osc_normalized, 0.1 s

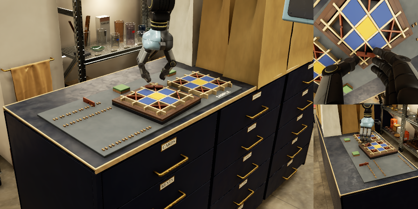R 712 10 98, 4 3 -100, 67 74 5, 35, tips 0 -30 176, 30 28 178, 0 29 178, -30 28 178. Base. Camera -117 997 574, 58 -70 -42, -76 -65 2

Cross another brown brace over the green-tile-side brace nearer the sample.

[0.001, 0.001, 0.005, -0.010, 0.006, -0.191, 0.53, 0.000, 0.000, 0.000, 0.000, 0.000, 0.000, 0.000, 0.000, 0.000, 0.000, 0.000, 0.000, 0.000, 0.000, 0.000]
